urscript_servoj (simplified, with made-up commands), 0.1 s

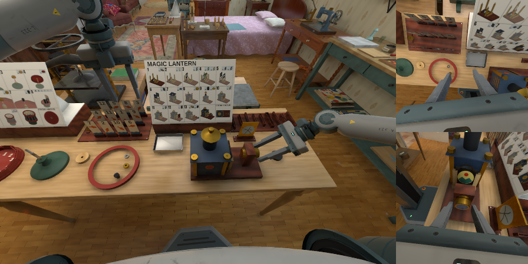R joints 95 78 -121 117 -53 44 -77, 449 -297 84, 2 70 -71, 100 -3 0, 58. L joints 102 41 -82 103 -78 103 -106, 585 217 312, 0 0 -100, 18 -98 0, 68. Torso joints 707. Base. Camera 132 -7 621, 65 -5 -76, -8 -100 0
right: servoj([1.6666, 1.3667, -2.1129, 2.0404, -0.9259, 0.7681, -1.3355])
right: rq_move(140)
left: servoj([1.7804, 0.7173, -1.4378, 1.7941, -1.3588, 1.7933, -1.8518])
left: rq_move(120)
set_torso([0.707])
set_base([0.000, 0.000, 0.0000])

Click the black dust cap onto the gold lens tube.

right: servoj([1.7005, 1.4080, -2.0915, 2.0294, -0.9140, 0.8468, -1.3432])
left: servoj([1.7808, 0.7175, -1.4376, 1.7953, -1.3585, 1.7933, -1.8506])
set_base([0.000, 0.000, -0.0001])
